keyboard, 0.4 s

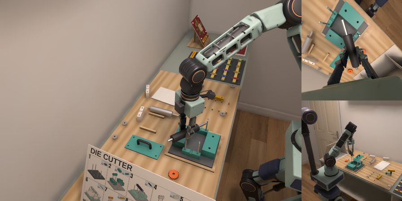R 113 650 561, -1 100 0, 48 1 -88, 31. Base. Camera 1657, -3 65 76, 100 4 0

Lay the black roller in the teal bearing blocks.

> d42 f15 w59 q17 l1 x31
